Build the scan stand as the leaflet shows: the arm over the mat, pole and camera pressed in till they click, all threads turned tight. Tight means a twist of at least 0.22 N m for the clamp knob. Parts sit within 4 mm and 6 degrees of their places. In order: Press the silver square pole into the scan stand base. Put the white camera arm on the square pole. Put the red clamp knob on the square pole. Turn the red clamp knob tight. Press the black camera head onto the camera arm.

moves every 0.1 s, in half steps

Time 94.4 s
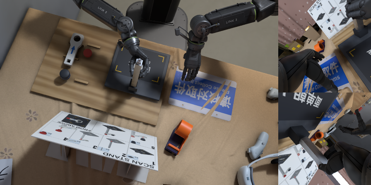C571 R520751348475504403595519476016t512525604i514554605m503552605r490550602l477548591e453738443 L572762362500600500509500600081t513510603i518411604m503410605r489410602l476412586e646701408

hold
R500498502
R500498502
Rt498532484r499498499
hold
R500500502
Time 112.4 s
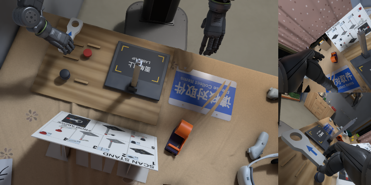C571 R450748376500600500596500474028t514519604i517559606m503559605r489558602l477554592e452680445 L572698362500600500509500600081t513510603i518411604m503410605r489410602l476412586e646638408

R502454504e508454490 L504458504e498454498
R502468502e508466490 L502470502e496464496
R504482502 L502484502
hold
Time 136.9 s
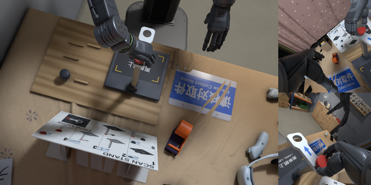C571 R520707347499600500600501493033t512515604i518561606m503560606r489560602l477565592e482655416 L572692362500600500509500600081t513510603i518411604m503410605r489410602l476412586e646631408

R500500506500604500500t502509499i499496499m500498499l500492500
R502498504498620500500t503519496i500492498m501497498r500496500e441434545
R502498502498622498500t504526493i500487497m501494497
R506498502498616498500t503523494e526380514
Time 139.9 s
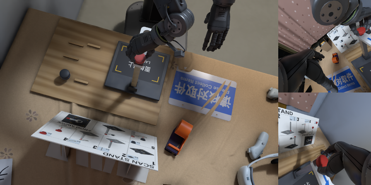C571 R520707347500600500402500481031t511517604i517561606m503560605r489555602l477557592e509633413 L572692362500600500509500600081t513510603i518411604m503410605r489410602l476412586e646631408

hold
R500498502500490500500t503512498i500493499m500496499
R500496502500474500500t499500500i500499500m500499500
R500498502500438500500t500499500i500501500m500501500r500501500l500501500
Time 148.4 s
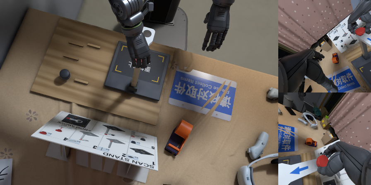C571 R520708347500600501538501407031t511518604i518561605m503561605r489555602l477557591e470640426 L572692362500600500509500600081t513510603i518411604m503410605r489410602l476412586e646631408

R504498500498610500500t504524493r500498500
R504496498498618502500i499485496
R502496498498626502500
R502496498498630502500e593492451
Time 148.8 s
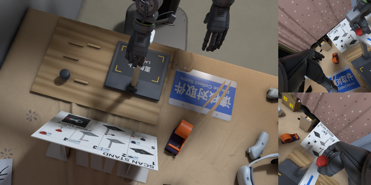C571 R520708347501600501466502406030t511517604i518561605m503560605r489553602l477556591e477637422 L572692362500600500509500600081t513510603i518411604m503410605r489410602l476412586e646631408

R500496498498630504500e607494451
R500496500498630504500e621498452
R500496500498618504500e619500462
R502496502498578504500
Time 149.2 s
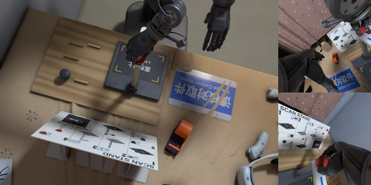C571 R520708346501600500411501455030t511517604i518561605m503560606r489553602l477556591e496635414 L572692362500600500509500600081t513510603i518411604m503410605r489410602l476412586e646631408

hold
R500496502500510502500
hold
hold
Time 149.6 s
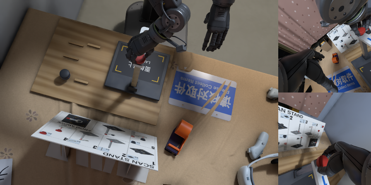C571 R520708346500600500407500463030t511517604i518561605m503560606r489553602l477556591e501636413 L572692362500600500509500600081t513510603i518411604m503410605r489410602l476412586e646631408

R500496502500490500500t503516496i500490498m501494498
R500498502500474500500t501504500i500498500m500498500e488488506
R500498502500440500500t500499500i500501500m500501500r500501500l500501500
R500498504500410500500t499499500i500501500m500501500r500502500l500502500
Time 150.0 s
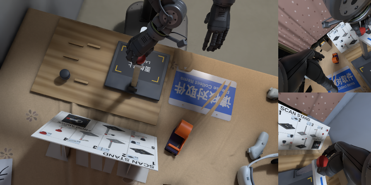C571 R520707346500600500418500443034t511515605i518562606m502562606r489554602l477556591e498633414 L572692362500600500509500600081t513510603i518411604m503410605r489410602l476412586e646631408

R500498504500390500500t500499500i500502500m500502500r500503500l500503500e398508535
R500498504500382500500t499498500i500503500m500502500r500503500l500503500
R498498504500380498500t500496500i500504500m500504500r500507500l500507500
R498498504500380498500t501498500i500502500r500510500l500508500
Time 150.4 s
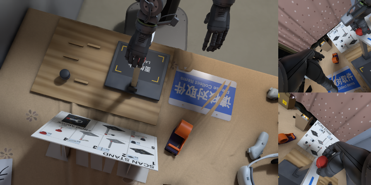C571 R520707346499600501477501403040t511512605i518565606m502565606r489560602l477562591e480635421 L572692362500600500509500600081t513510603i518411604m503410605r489410602l476412586e646631408

R498500506500380498500m501501499l500507500
R500498504498382498500t501501500
R498498502498384498500
R498498500498386498500
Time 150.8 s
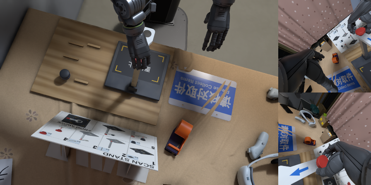C571 R520707347498600501540502408040t512513605i518566606m503565605r489566602l477567591e469641426 L572692362500600500509500600081t513510603i518411604m503410605r489410602l476412586e646631408

R498498500500384496500
R500498502500382496500
R502498504500380496500e555564457
R504500506500386496500
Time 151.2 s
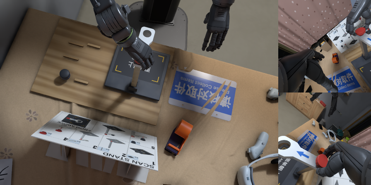C571 R519707346498600500594502466040t512513605i518566606m503565605r489566602l477567591e471655423 L572692362500600500509500600081t513510603i518411604m503410605r489410602l476412586e646631408

R506498506500418496500
R506498506500458496500
Re524498486
hold
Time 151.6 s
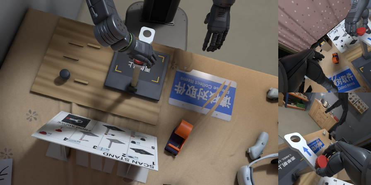C571 R520707347501600500600499493040t512513605i518566606m503565605r489566602l477567591e479658418 L572692362500600500509500600081t513510603i518411604m503410605r489410602l476412586e646631408

hold
hold
R500500504500506502500t500503500i500497500m500498500r500497500l500497500
R500500504500516502500t500506500i500494500m500495500r500495500l500494500
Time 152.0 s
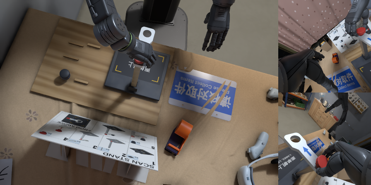C571 R520707347500600500600500491037t512514605i518564606m503564605r489565602l477566591e479658418 L572692362500600500509500600081t513510603i518411604m503410605r489410602l476412586e646631408

R500498504500546502500r500494500
R502498504500578500500t501500500i500494500m500495500r500494500l500494500e446470535
R502498504500604500500t501502500i500498500m500499500r500494500l500495500
R504498504498618500500t502512497i499494498m500498499
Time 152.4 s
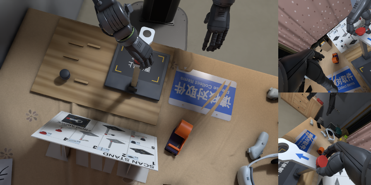C571 R520707347498600501588502453034t512514605i518561606m503561606r489558603l477559591e471653423 L572692362500600500509500600081t513510603i518411604m503410605r489410602l476412586e646631408

R504498502498620498500t502522494i499490497m500496498e492410522
R504498502496614498500t503526493i499487497m500494498e518410506
R504498502498614498500t503524493i499487497m500493498e526446494
R504496500498620500500i499486496
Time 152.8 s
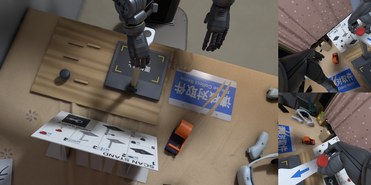C571 R521708347500600502526502403030t511518604i518561605m503562605r489556602l477557591e471638426 L572692362500600500509500600081t513510603i518411604m503410605r489410602l476412586e646631408

R502496496498626500500i499485496m501492498
R502496496496630502500
R502496496496630504500e593492451
R500496498498630504500e607496449
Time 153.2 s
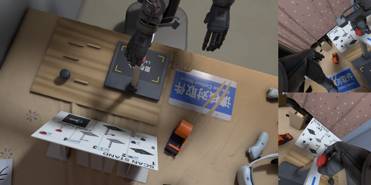C571 R520708346501600501448501414030t510518604i518560605m503561605r489556602l477557591e481636420 L572691362500600500509500600081t513510603i518411604m503410605r489410602l476412586e646631408

R500496500500630504500e621496454
R498498502500630504500e637496460
R500496502500602504500t506524493i499487497e624494472
R502494502500558502500
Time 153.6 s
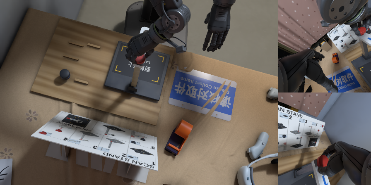C571 R520708346500600500405500469030t511518604i518561605m503561605r489556602l477557591e502634413 L573692362500600500509500600081t513510603i518411604m503410605r489410602l476412586e646631408

R500494502500522502500
hold
hold
R500496502500498500500t504522494
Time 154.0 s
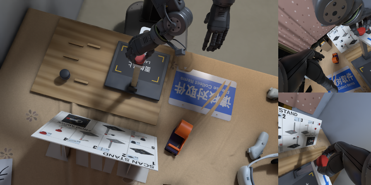C571 R520708346500600500403500474030t512518604i518561606m503561605r489556602l477557591e506634413 L572692362500600500509500600081t513510603i518411604m503410605r489410602l476412586e646631408

R500496502500490500500t502511498i499493499m500496499
R500496502500474500500t499500500i500501500m500501500
R498498504500438500500t500499500r500501500l500501500
R498498504500402500500t500499500i500501500m500502500r500502500l500502500e416486523
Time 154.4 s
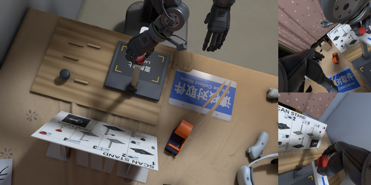C571 R520708346500600500413500451034t512515604i518562606m503563605r489556602l477558591e503632414 L573692362500600500509500600081t513510603i518411604m503410605r489410602l476412586e646631408

R500498506502380500500t500499500i500502500m500502500r500503500l500503500e380512532
R500498506502372498500t499498500i500504500m500504500r500504500l500504500e361544538
R498498504500372498500t499497500m500502500r500504500l500504500
R496498502498372498500r500506500l500507500
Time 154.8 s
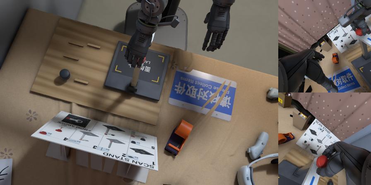C571 R520708347500600501472501404040t512513605i518566606m503566605r489561603l477563592e481636420 L572692362500600500509500600081t513510603i518411604m503410605r489410602l476412586e646631408

R498498502498376498500t500499500r500506500
R500498502498380498500t501500500
R500496502498384498500t501501500i500499500
R500496500498386498500
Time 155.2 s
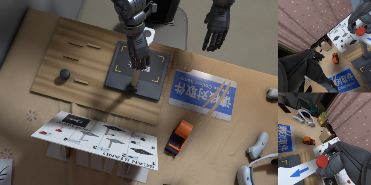C571 R520708347499600501537502407041t512513605i518566606m503566605r489566603l477567592e469642426 L572692362500600500509500600081t513510603i518411604m503410605r489410602l476412586e646631408

R498496500498384498500
R500498502500378496500
R502500504500374496500e555570455
R504500504500370496500e593548439
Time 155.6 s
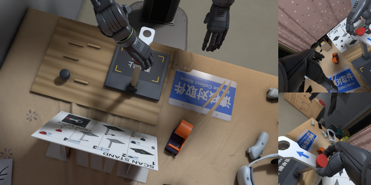C571 R519708346498600500594502465040t512513605i518565606m503566605r489566602l477567592e471655423 L572692362500600500509500600081t513510603i518411604m503410605r489410602l476412586e646631408

R506498506500394496500
R506496506500436496500
hold
hold
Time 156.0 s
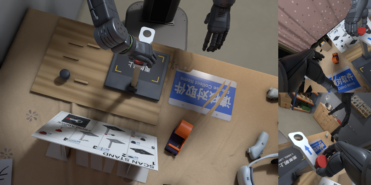C571 R520707347500600500600500503040t512513605i518565606m503566605r489566602l477567592e483659416 L572692362500600500509500600081t513510603i518411604m503410605r489410602l476412586e646631408

hold
hold
hold
R502500504500506500500t500503500i500496500m500497500r500497500l499497500
